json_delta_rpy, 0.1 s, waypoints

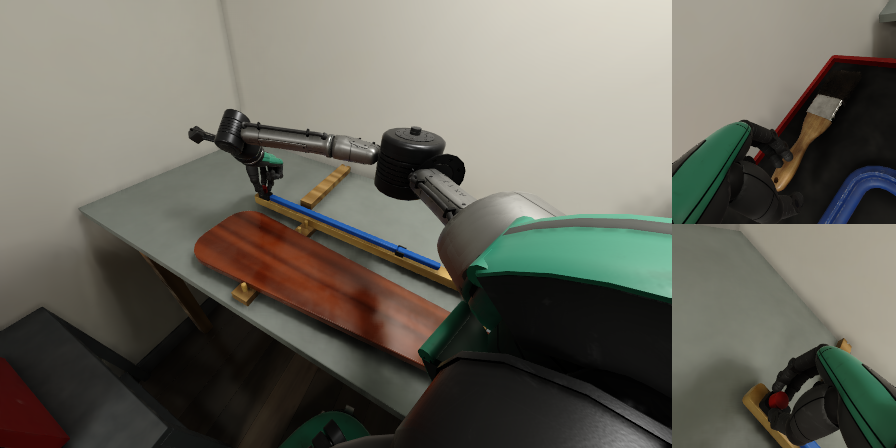R 655 -263 70, -1 -1 -100, 62 -78 0, 15, tips 15 30 124, 24 61 125, 6 59 125, -10 41 63, -21 40 57. L 561 574 161, 0 -1 -100, -100 -1 0, 37, tips 15 -21 125, 24 -72 126, 7 -73 125, -10 -40 66, -22 -39 59. Base. Head -39 36. Camera 124 -55 438, 54 -51 -67, -63 -77 8

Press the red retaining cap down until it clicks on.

{"right": {"position": {"x": 0.3, "y": -0.4, "z": 1.8}, "rotation": {"roll": 0.1, "pitch": -0.6, "yaw": -0.1}, "grip": 0.13, "thumb": {"thumb_x": -0.1, "thumb_y": 2.2, "thumb_z": -0.5}, "index": {"index_x": -0.2, "index_y": -1.5, "index_z": -0.4}, "middle": {"middle_x": -0.1, "middle_y": -1.5, "middle_z": -0.6}, "ring": {"ring_x": -0.1, "ring_y": 0.0, "ring_z": -0.1}, "little": {"little_x": 0.3, "little_y": 0.1, "little_z": -0.1}}, "left": {"position": {"x": 0.6, "y": 0.0, "z": 0.0}, "rotation": {"roll": -0.1, "pitch": 0.0, "yaw": 0.4}, "grip": 0.39, "thumb": {"thumb_x": 0.2, "thumb_y": 0.6, "thumb_z": 0.0}, "index": {"index_x": 0.0, "index_y": -0.1, "index_z": 0.0}, "middle": {"middle_x": -0.1, "middle_y": -0.5, "middle_z": -0.1}, "ring": {"ring_x": -0.1, "ring_y": -0.9, "ring_z": -0.1}, "little": {"little_x": 0.3, "little_y": -0.1, "little_z": 0.1}}, "base": {"forward": 0.4, "left": -0.2, "turn_left": 0.0}, "head": {"pan": 0.1, "tilt": 0.0}}
